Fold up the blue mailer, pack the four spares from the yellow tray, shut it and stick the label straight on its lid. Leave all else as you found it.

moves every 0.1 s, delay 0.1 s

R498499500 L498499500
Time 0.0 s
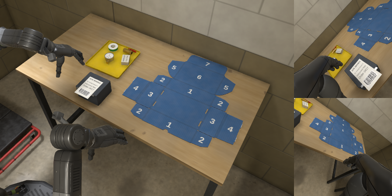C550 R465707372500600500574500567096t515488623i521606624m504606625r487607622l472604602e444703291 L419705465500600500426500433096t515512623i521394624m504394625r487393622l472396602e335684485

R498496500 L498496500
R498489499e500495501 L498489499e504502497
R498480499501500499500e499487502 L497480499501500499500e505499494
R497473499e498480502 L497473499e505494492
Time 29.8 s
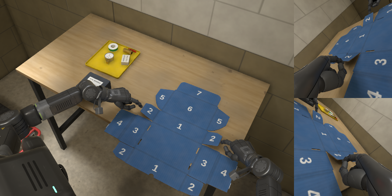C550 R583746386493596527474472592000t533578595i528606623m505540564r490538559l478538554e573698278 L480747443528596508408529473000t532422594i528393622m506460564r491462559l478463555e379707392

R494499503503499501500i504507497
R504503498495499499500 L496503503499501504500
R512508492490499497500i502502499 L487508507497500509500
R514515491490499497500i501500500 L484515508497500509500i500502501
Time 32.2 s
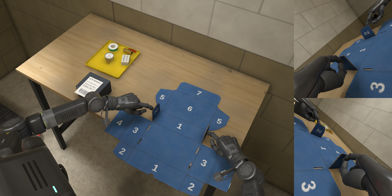C550 R569746395487589545476454585000t533578595i528609621m505540564r490538559l478538554e570705278 L494747436545589513415547475000t532422594i528392622m506460564r491462559l478463555e383714389

R476510512483500495500e500472532 L525509485496500517500
R484517508489501496500 L518517489497500512500i501498500
R490518503i501501500 L510518493499500506500
R494513501 L504515495
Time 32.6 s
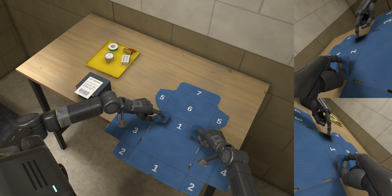C550 R559751400492596526473473592000t533578595i528610621m505540564r490538559l478538554e570696289 L504750430527596508408528473000t532422594i529390621m506460564r491462559l478463555e396712392

R498507500 L501508498i501498499
R499501499i501499501 L499502499i501498499
R503490497 L496492501
R509479494501499501500 L492481504500500499500i501500500
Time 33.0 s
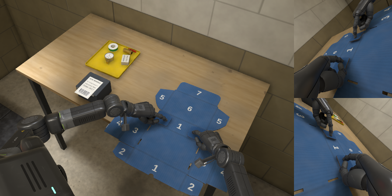C550 R558754400493596526474473593000t533578595i528612621m505540564r490538559l478538554e569698290 L505754429526596508408527473000t532422594i529387621m506460564r491462559l478463555e397713392

R520477489511499504500i501498501 L482477511503500489500
R528483483520500506500i500497501 L472482515506501480500i500501500
R529492481518501504500i499499500 L468491515505500483500i499504501
R523493483508500501500i499500499 L472493511i499503501
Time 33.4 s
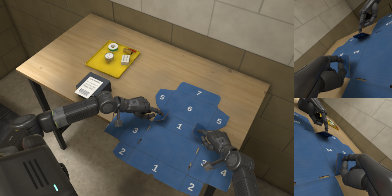C550 R564747397488592537474461588000t533578595i530610622m505540564r490538559l478538554e570701282 L500747433538592510412539475000t532422594i530387621m506460564r491462559l478463555e389713391

R511493479496498499500 L474493499500501502500
R501491473489496497500e513475485 L473493486498503509500
R487488475485493495500 L474493470500503510500e473483500
R478487483483490494500 L476495457503502508500
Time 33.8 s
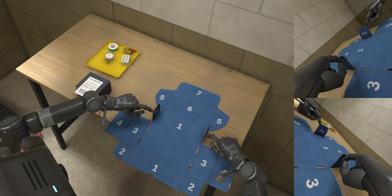C550 R569745389488592538472460587000t533578595i529609621m505540564r490538559l478538554e572700275 L489745433540591511412541476000t532422594i529390621m506460564r491462559l478463555e378711389

R468488499483486493500 L481502445507501503500
R464491512483484493500 L487509438510499499500
R460492521483484493500 L490512433512498496500
R460492522483484493500 L492511432513498494500
